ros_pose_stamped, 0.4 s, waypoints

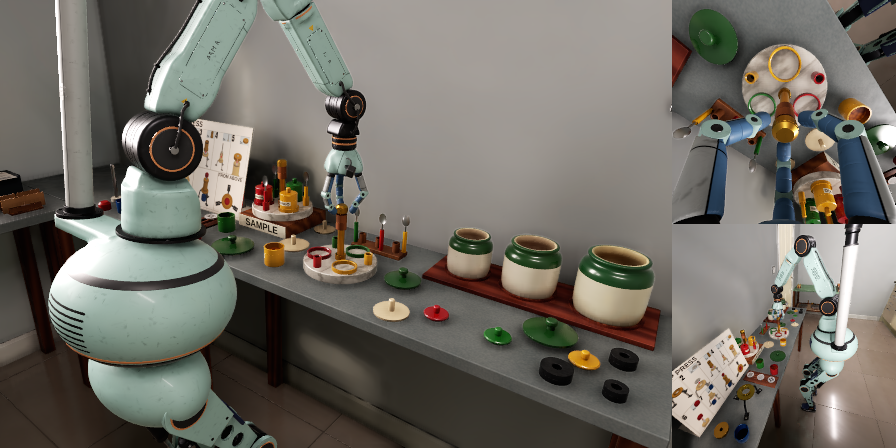R 385 -131 930, 0 0 -100, -26 96 0, 37, tips 0 -26 146, 23 13 147, -23 13 147. Base. Camera -556 -777 1322, 76 54 -36, 58 -81 2
pose: {position: {x: 0.3854, y: -0.1307, z: 0.9302}, orientation: {x: 0.132, y: -0.991, z: 0.000, w: 0.000}}
gripper: {position: 0.0371}
thumb: {thumb_x: 0.0000, thumb_y: -0.0259, thumb_z: 0.1462}
index: {index_x: 0.0235, index_y: 0.0135, index_z: 0.1468}
middle: {middle_x: -0.0233, middle_y: 0.0129, middle_z: 0.1468}
base: {forward: 0.0000, left: 0.0000, turn_left: 0.000}

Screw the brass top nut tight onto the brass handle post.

pose: {position: {x: 0.3853, y: -0.1307, z: 0.9302}, orientation: {x: 0.332, y: -0.943, z: -0.001, w: 0.000}}
gripper: {position: 0.0372}
thumb: {thumb_x: 0.0000, thumb_y: -0.0253, thumb_z: 0.1462}
index: {index_x: 0.0235, index_y: 0.0136, index_z: 0.1467}
middle: {middle_x: -0.0234, middle_y: 0.0131, middle_z: 0.1468}
